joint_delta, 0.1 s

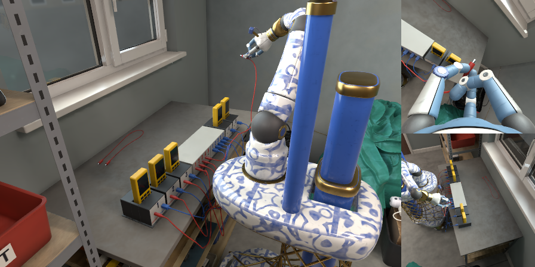R joints 109 32 43 74 29 67 1, 321 -512 1190, 77 -3 -64, 7 -99 12, 11, tips 0 -5 143, -18 -11 95, -5 14 147. Torso joints 528. Base. Camera -129 816 1501, 42 -78 -47, -89 -46 -4

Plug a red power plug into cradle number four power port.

R465586460388472517518502t500517488i500500500m510477489 B500500500
